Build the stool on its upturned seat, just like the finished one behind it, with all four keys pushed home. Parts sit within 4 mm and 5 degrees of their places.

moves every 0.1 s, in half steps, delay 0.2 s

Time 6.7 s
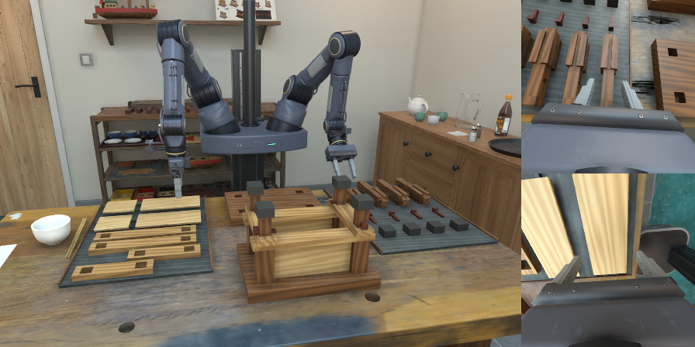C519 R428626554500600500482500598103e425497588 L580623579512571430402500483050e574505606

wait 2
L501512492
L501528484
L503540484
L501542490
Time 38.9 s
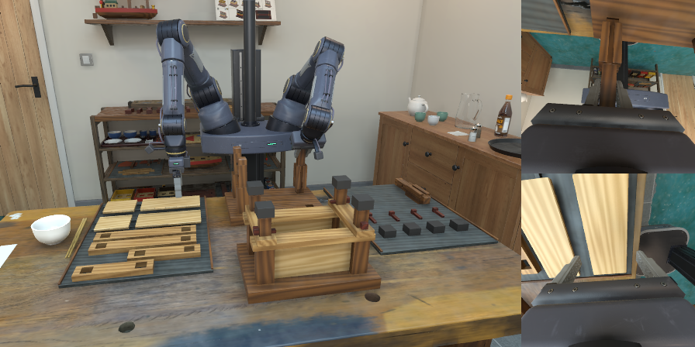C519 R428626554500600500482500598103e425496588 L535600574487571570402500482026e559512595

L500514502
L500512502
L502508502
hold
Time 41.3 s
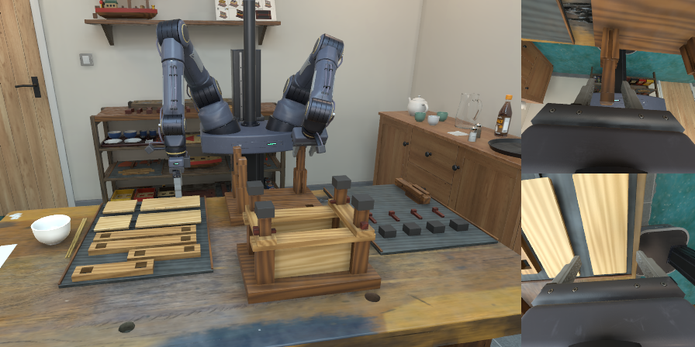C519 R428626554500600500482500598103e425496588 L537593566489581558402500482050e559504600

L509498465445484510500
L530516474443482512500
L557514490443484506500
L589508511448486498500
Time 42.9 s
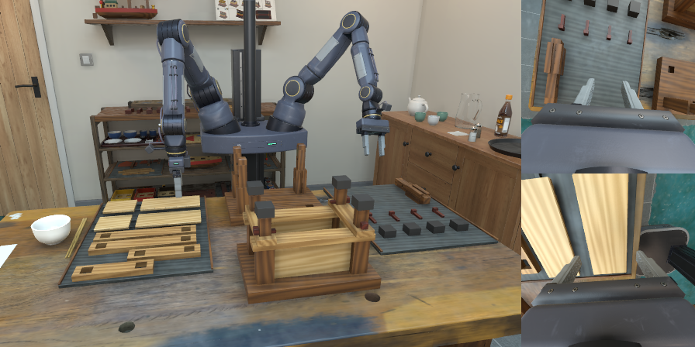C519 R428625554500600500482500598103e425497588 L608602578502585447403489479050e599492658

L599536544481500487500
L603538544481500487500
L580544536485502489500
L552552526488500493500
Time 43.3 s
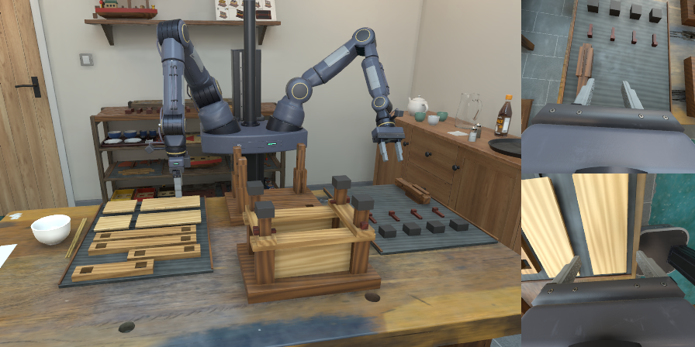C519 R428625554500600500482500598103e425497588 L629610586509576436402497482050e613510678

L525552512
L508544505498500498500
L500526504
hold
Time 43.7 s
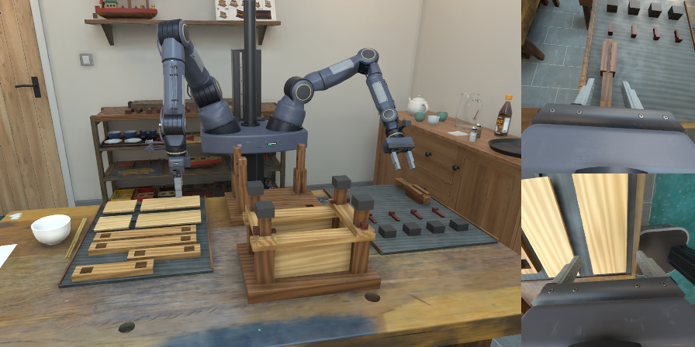C519 R428625554500600500482500598103e425497588 L639621590512571431402499483050e619526686

L498498502
hold
hold
hold
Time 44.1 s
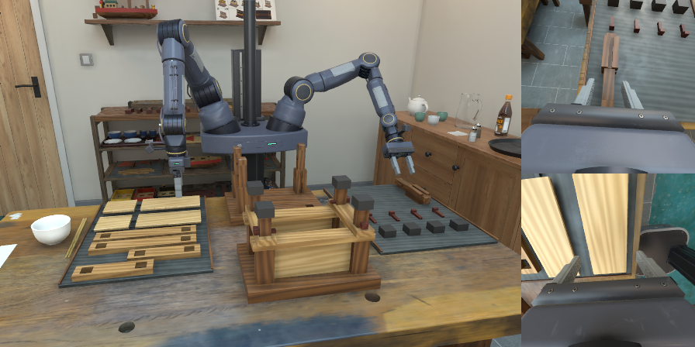C519 R428625554500600500482500598103e425497588 L639623590512571431402500483050e619527686

hold
L498496500
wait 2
L498498502
hold
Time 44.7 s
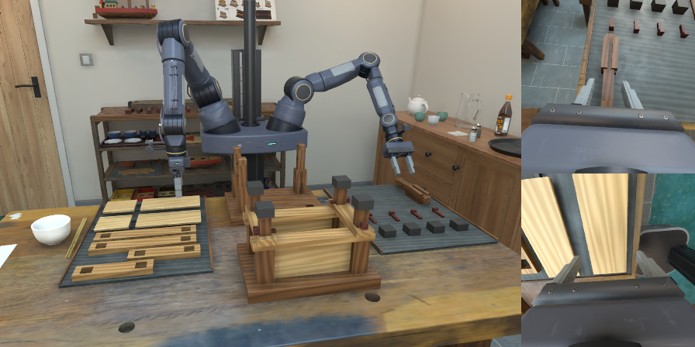C519 R428625554500600500482500598103e425497588 L639623590512571431402500483050e619527686

L498504498
L499516488
L499530482
L499540484
L499540490
L500538498
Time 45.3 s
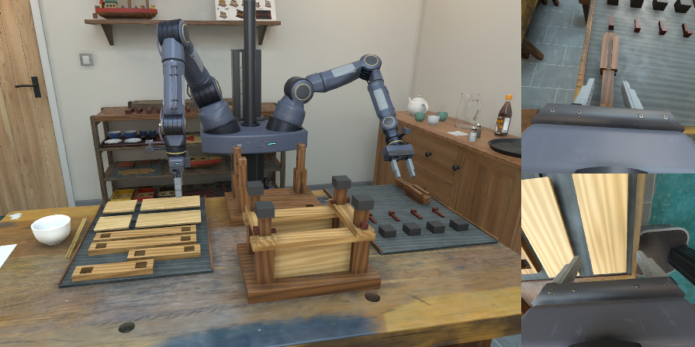C519 R428625554500600500482500598103e425497588 L639627588512571431402500483050e621530683

L500528502
L498514502
L498502502
hold
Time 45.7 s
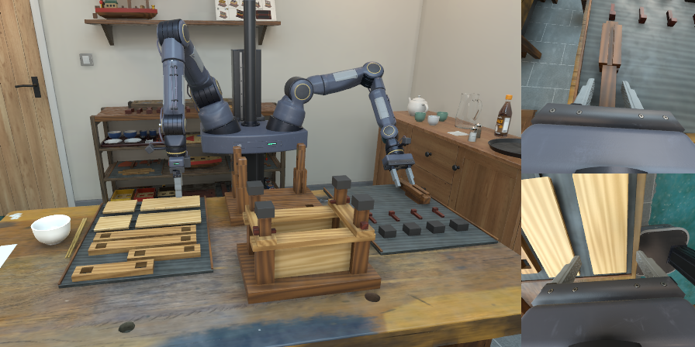C519 R428625554500600500482500598103e425497588 L640636586512571431402500483050e623538682

L498498502498500500460
L498498502498500500460
L498498502500500500460
hold
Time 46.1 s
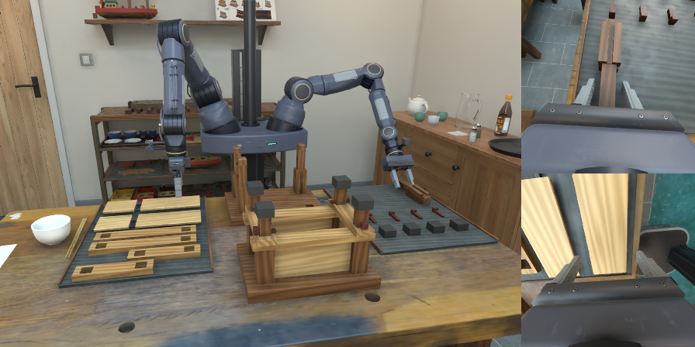C519 R428625554500600500482500598103e425497588 L639636586512570430402500483050e623539682

L500498500500500500463
hold
hold
hold
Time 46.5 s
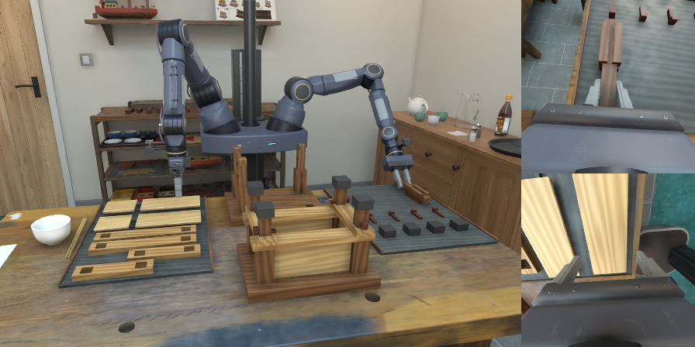C519 R428625554500600500482500598103e425497588 L639636586512571430401500483026e623539682

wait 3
L498480502
L496458502
L488432497504504498500
L478416494508506495500
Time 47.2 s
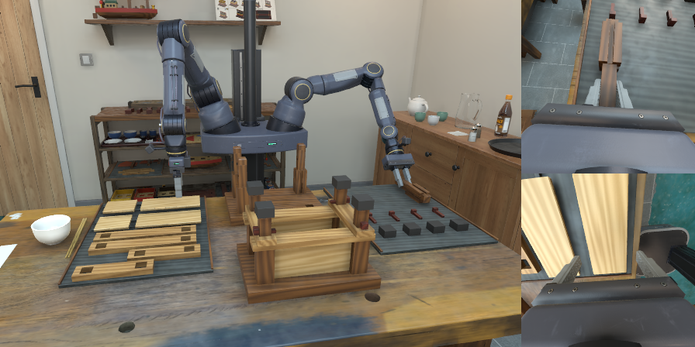C519 R428625554500600500482500598103e425497588 L639632587512571431402500483026e622535682

L459404487519512491500
L441404484527518490500
L431400481531522486500
L431406483531522486500
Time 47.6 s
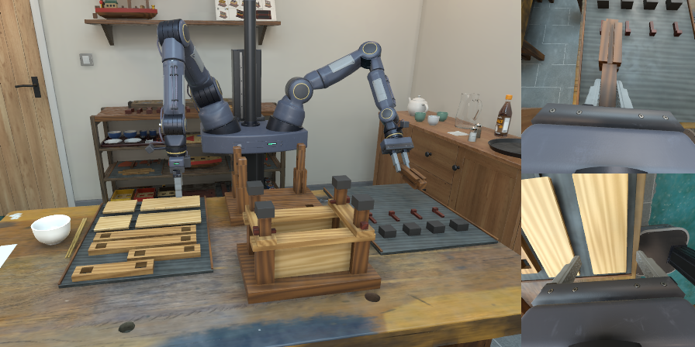C519 R428625554500600500482500598103e425497588 L633615584511578438401506490026e617516674

L433408481531522486500
L433408481531522486500
L427416479533524484500
L416426472540530481500e452472476
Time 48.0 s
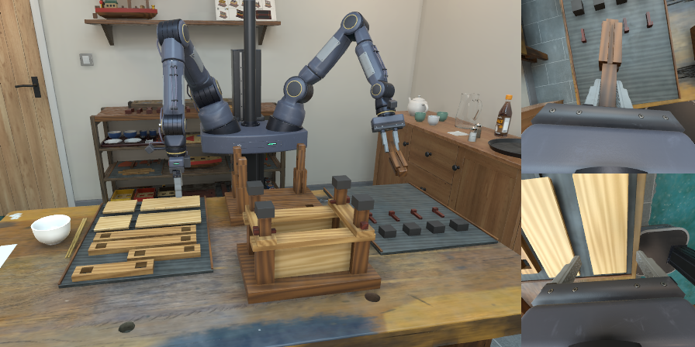C519 R428625554500600500482500598103e425497588 L618595580511589456402516509026e594488657

L404438465544536477500
L403460461542538475500
L399480456542540477500
L397494452542542477500
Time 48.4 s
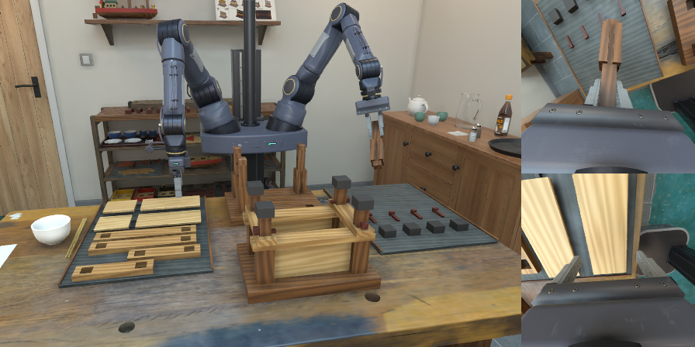C519 R428625554500600500482500598103e425497588 L597580573519597485412524542026e581481647

L395504450540542475500
L395512450538542473500
L396520446536544473500
L396528442536544471500
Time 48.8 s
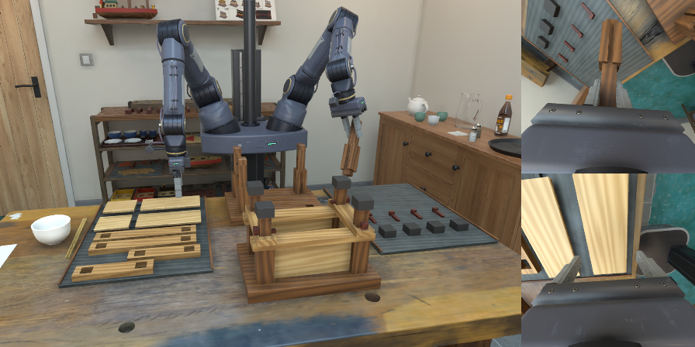C519 R428626554500600500482500598103e425496588 L575581562536593506435520573026e574488624

L400534442534542470500
L404534443530542472500
L416534448526538476500
L433532459522530480500
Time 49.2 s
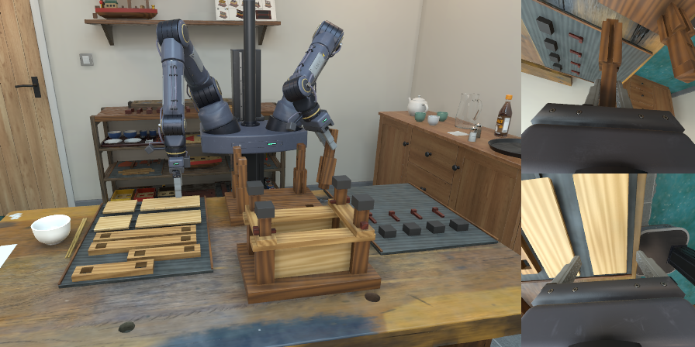C519 R428626554500600500482500598103e425496588 L556587550556582514461511592026e559498605

L454532472515520485500
L479528488507510492500
L496520498
L500514500500502500500
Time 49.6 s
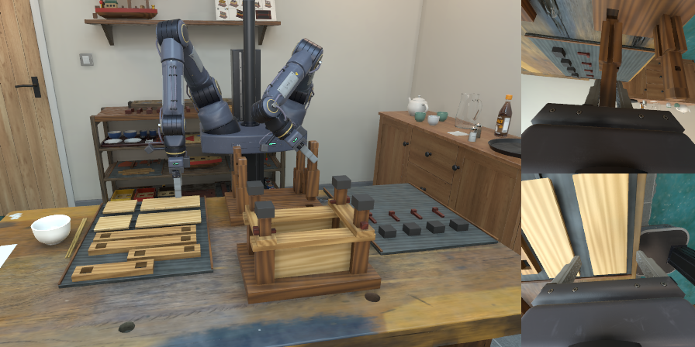C519 R428626554500600500482500598103e425496588 L542594542569571513481500598026e540513592

hold
L500502502
L502500502
hold
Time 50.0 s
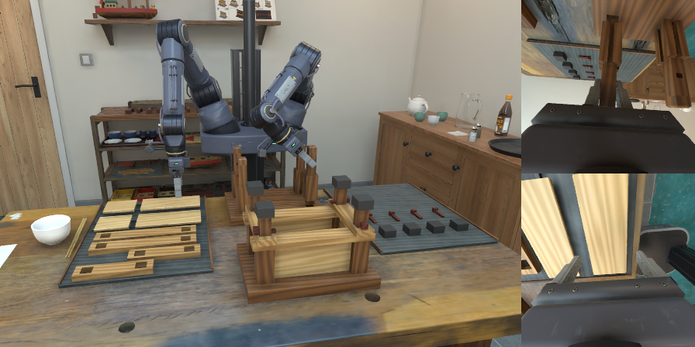C519 R428626554500600500482500598103e425496588 L542597541570570513482500598026e538516591

hold
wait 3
L504498504
hold
hold
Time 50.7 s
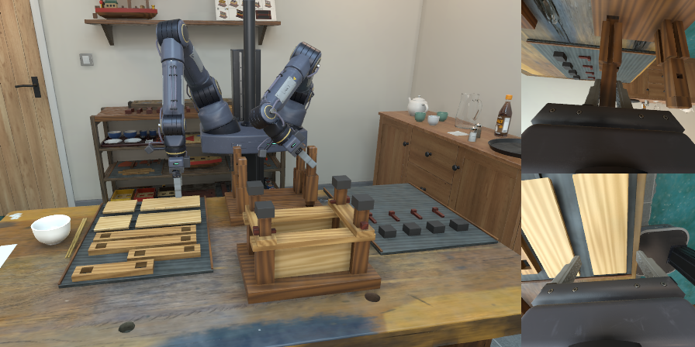C519 R428626554500600500482500598103e425496588 L542597541570571513482500598026e538516591

hold
R502514502 L502506502
R502528500 L502512500
R500540500 L502514500502500500500
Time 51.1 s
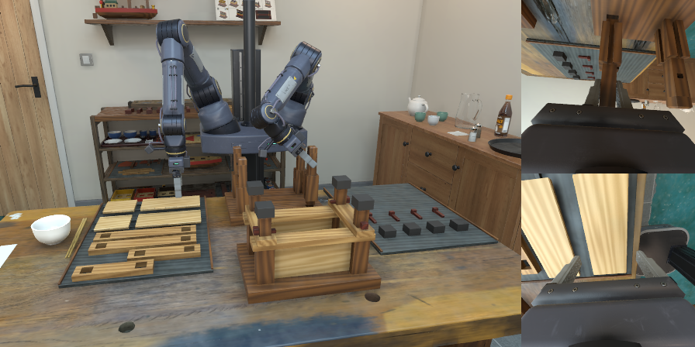C519 R428627554500600500482500598103e425497588 L542598542570571513482500598026e539516591

R500542500 L500514502
R502538502 L500516504
R502530502500500500460 L502516502
R502516502500500500460 L502514502
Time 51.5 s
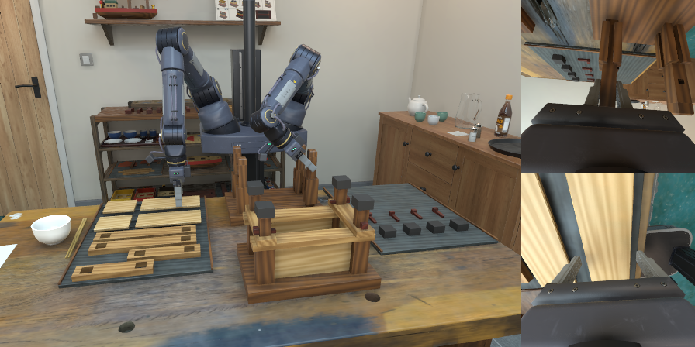C519 R428636553500600500482500598103e426504582 L542601541570570513482499598026e538518590

R500504502500500500460 L502512502
R502498502500500502460
R502498502500500502490
R502498502500500500490
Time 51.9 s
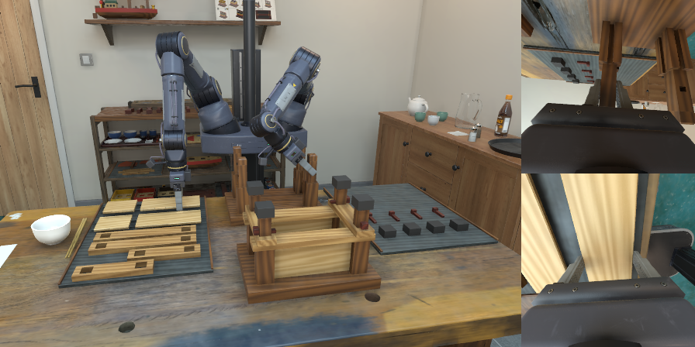C519 R428638553500600500482500598087e426506581 L542604541570570513482499598026e538520589

R500498502500500500490
hold
hold
hold
hold
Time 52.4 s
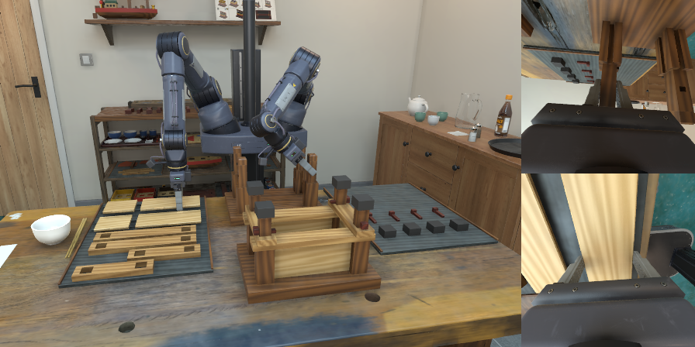C519 R428638553500600500482500598087e426506581 L543604541570570513482499598026e538520589

L502498502
hold
hold
hold
L502498502500500500514
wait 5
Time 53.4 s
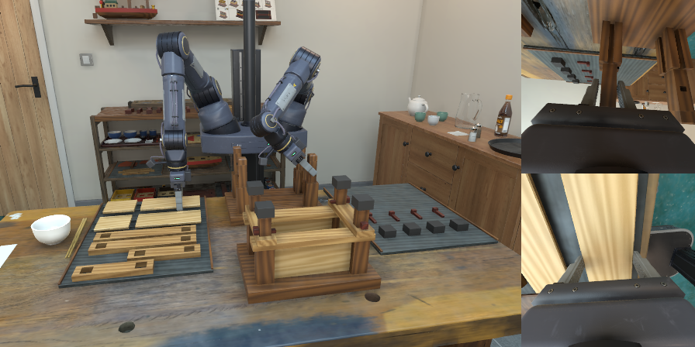C519 R428638553500600500482500598087e426506581 L543604541570571513482499598040e538520589

R500492502 L496494502500500502510
R502476502 L486482501498500506500
R504456500502502498500 L474466498497500514500
R506432498506506494500 L462446495496500522500
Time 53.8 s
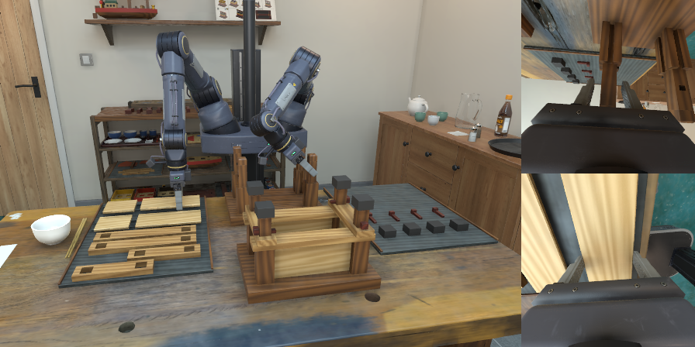C519 R428636553500600500482500598087e426504582 L541602541568572513482499598050e538519590

R511410493513514489500 L450426492494498528485
R519394485523524482500 L442408492491494533500
R528384480532532474500 L430402493489488533500
R532380476534536470500 L412412491488476525500
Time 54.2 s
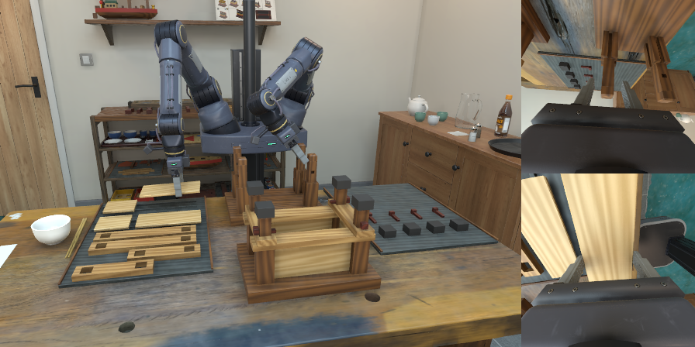C519 R429621552506600507490493599087e423497588 L532590539556582511481500598050e540512593

R532376474536538469500 L394422492489466519500
R530376474536536469500 L388430498489462517500
R534380476536536469500 L385436507487458517500
R534396480536538469500 L384448521485452519500
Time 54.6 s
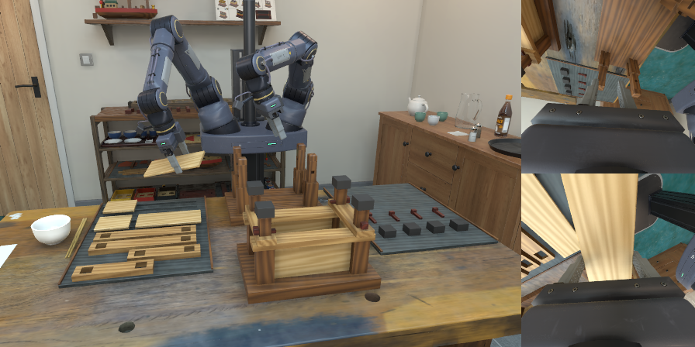C519 R436592546535589529514464592087e418494593 L509569537535593512459504591035e531508596

R533416484536540469500 L387460538485444519500
R535442491536538469500 L398466550485442519500e489476519
R536458497536540469500 L407462565483440519500
R534476503534540470500 L424454577483440517500
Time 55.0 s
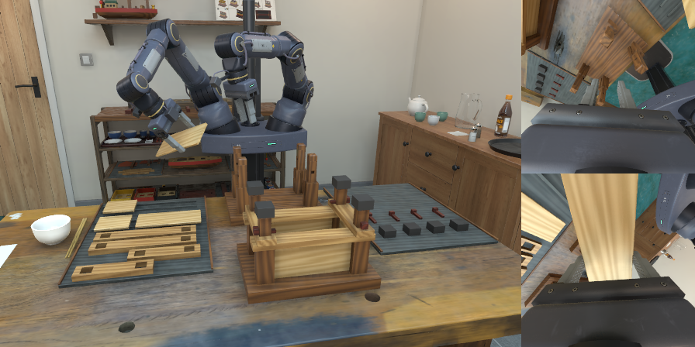C519 R443573542564568536526437573087e415498590 L484560544517598511426505567035e523505599

R532484506534542468500 L431446585483440515500
R531490510532542468500 L446448578485448513500
R531494516532542468500e467506514 L459464563489458509500
R530498524532542470500 L477494540494474506500
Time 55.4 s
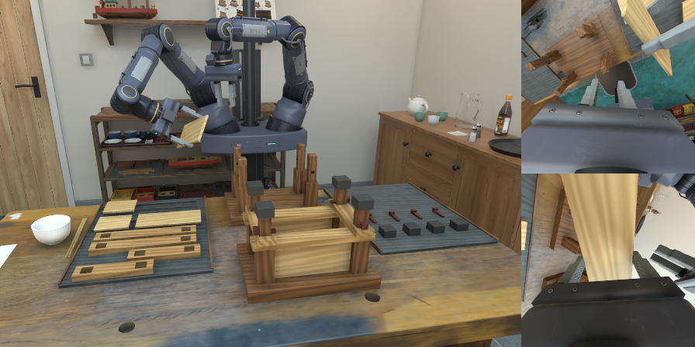C519 R450570543587542527527415545087e410500591 L469549560503600503405502530035e526491610

R530502532530544470500 L488512523498486504500
R529504544528542468500
R530504550528542468500
R533498547524536474500
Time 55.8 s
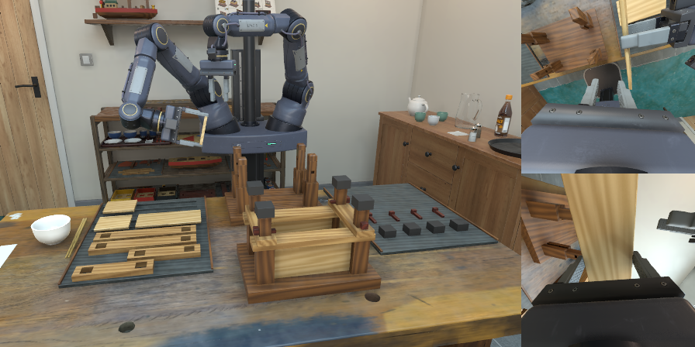C519 R456570548598519507517403519087e405500594 L465550566500600500401500517035e527488614

R535490539520528479500
R533480520509516487500
R525478508502506494500
R514486503 L502500502
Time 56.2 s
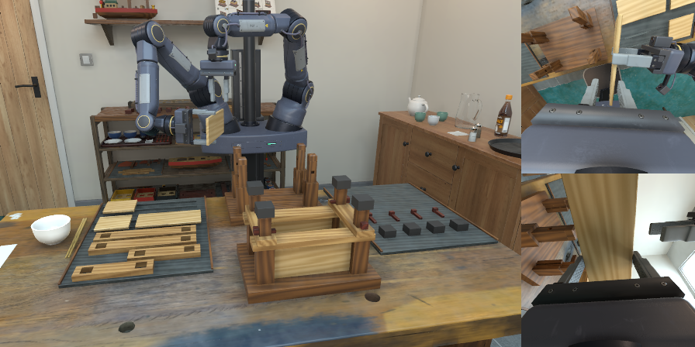C519 R463569556599501484501400500087e401498599 L465549566500600500401500517035e527488614

R506494502
hold
hold
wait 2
R504498502
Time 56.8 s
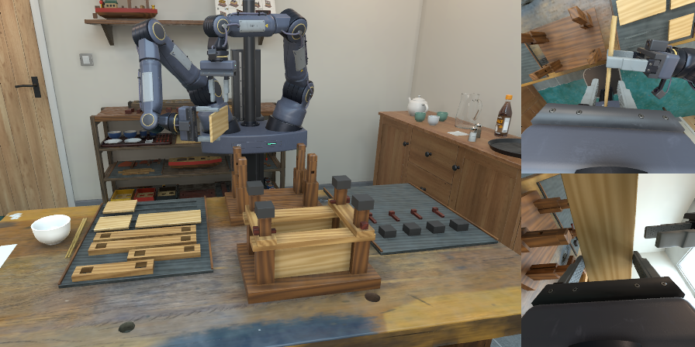C519 R465567557598500483500400500087e402496600 L465550566500600500401500517035e527488614

hold
hold
R502498504
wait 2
L502508502
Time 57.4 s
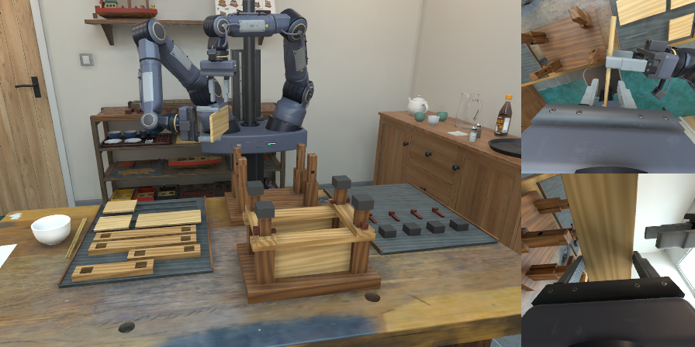C519 R465567557598500483500400500087e402496600 L465550566500600500401500517035e527488614

L502520502
L504530504
L504536504
L502532502
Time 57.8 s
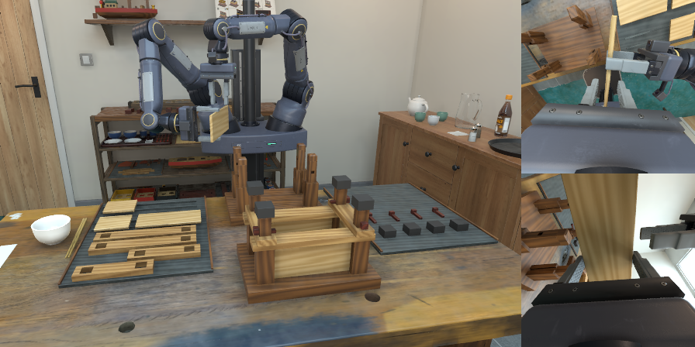C519 R465567557598500483500400500087e402496600 L465554566500600500401500517035e527489613

L502528502
L502516502
hold
hold
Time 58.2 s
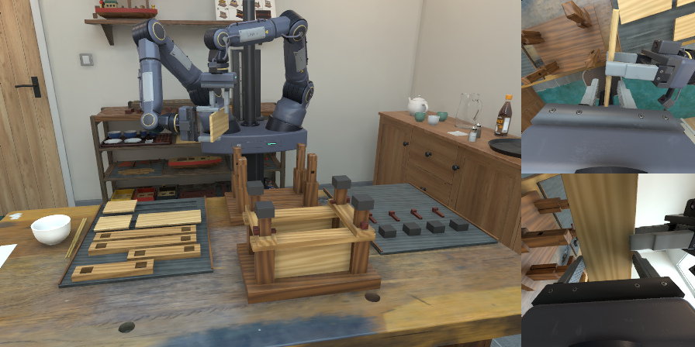C519 R465567557598500483500400500087e402496600 L465560566500600500401500517035e528490612

L502498504498500500465
hold
hold
hold
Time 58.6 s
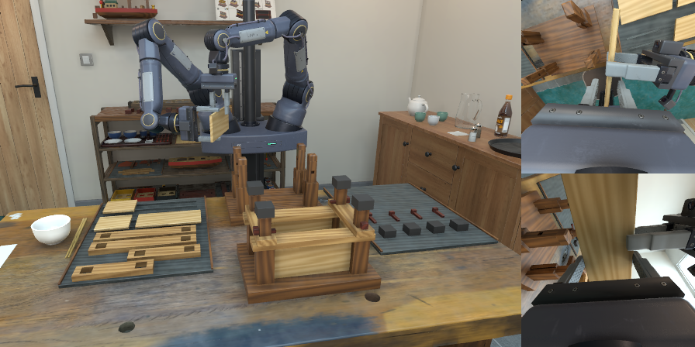C519 R465567557598500483500400500087e402496600 L465560566500600499401500517035e528489612

hold
hold
hold
hold
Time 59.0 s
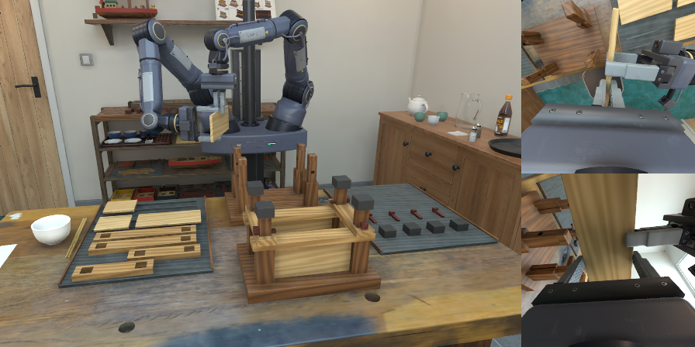C519 R465567557598500483500400500087e402496600 L465560566500600499401500517007e528489612

R502498502500500500523
hold
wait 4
R494498504
R479498506
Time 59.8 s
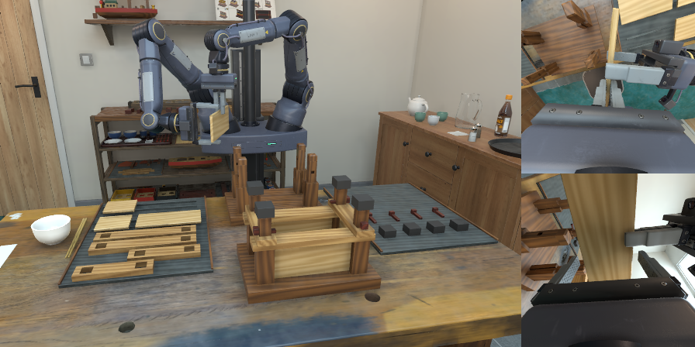C519 R465567557598500483500400500110e402496600 L465560566500600500401501517007e528489612

R461498507496496504493 L506498498500504500500
R446500504489488511500 L517496493500512500500
R448500496480478521500 L533496484500522500500
R467500485472468528500 L554494472500536500500
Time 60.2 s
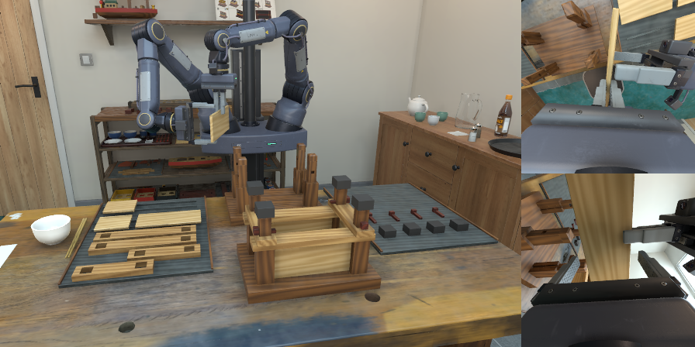C519 R460567557599501484501400502110e401496601 L465560566500600500402501518007e528489612

R482500479467460534500 L573494459500548500500
R488500475465460533500 L584494452500558500500
R486502475465460533500 L590496451500562500500e560518480
R484504475465460533500 L590498451500562500500
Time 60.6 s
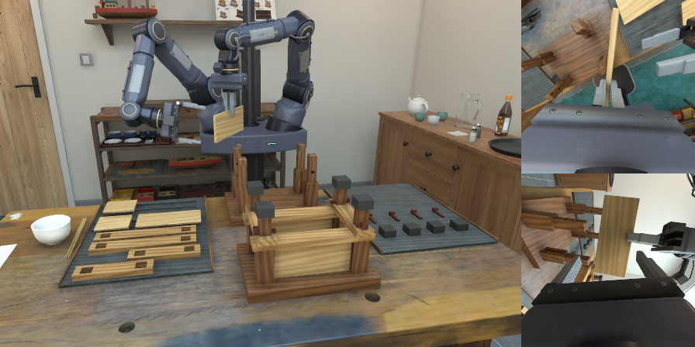C519 R451567553597523508520406527103e404495600 L478559558500600500412500548007e538491609

R484504473465462535500 L592502449498564500500
R482504473465462536500 L592506449498564500500
R482506473467462534500 L586510452500560500500
R480512470467462534500 L575512458500554500500
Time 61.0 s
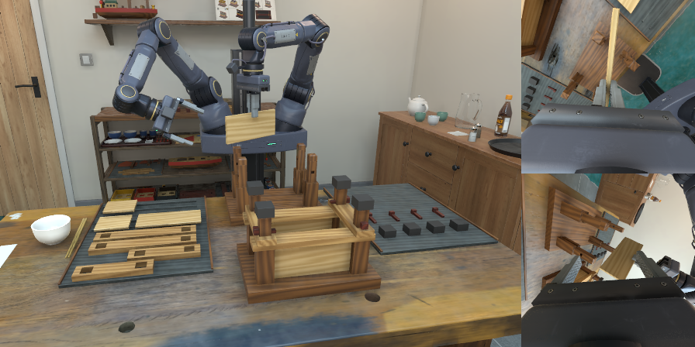C519 R448568548585547524529421554103e408495597 L496559548500600500440500580007e548494607

R480520468465460535500 L563518467500544500500
R480530468465460534500 L540526481500528500500
R478548468467462534500 L521532492498516500500
R478574466467462534500 L506538498
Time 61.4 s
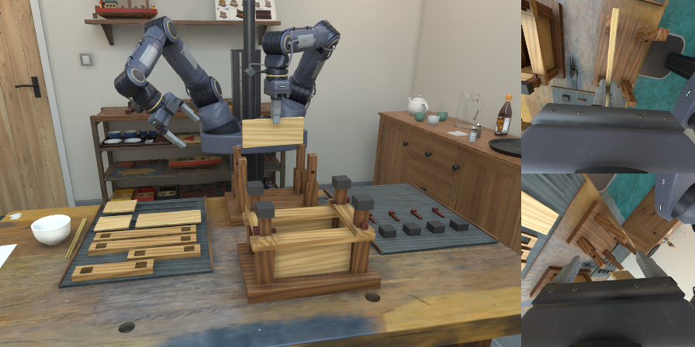C519 R443572540557576530525449582103e416495593 L513564537499600500478499597007e557500603

R479596464467462534500 L502542502
R479616464467462534500 L500548502
R479622464467464534500 L502558502
R480620466468464532500 L502574502
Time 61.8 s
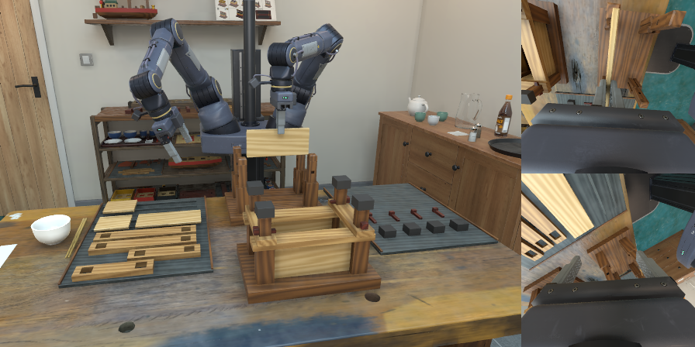C519 R438590532528593522508475596103e422499587 L515572536499600500482500598007e558502601

R484608469470468528500 L502574504e506534476
R488590479479480518500 L500552502
R493574487487488511500 L500532502
R494554496494494506500 L502516504
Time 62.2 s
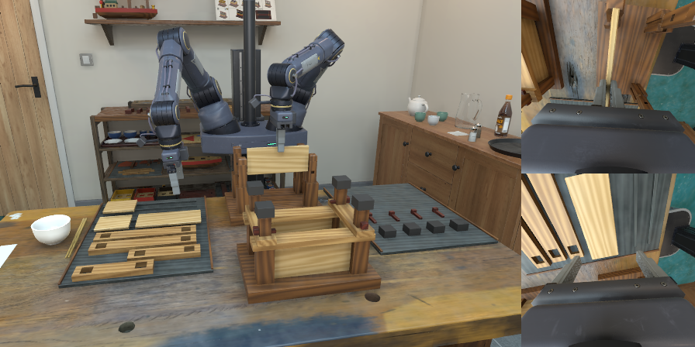C519 R434612525506600506489494599103e427504582 L515586536500600500482500598007e559507599

R500538500 L502508504
R502516502498500502500 L502502502
L500500502
hold
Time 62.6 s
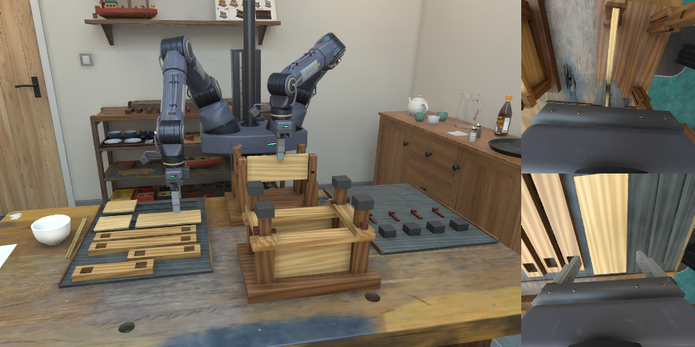C519 R433626523500600500482500598103e430510577 L515591536499600500482500598007e560509597

hold
hold
hold
R500512502 L502506502
R500528502 L502514502
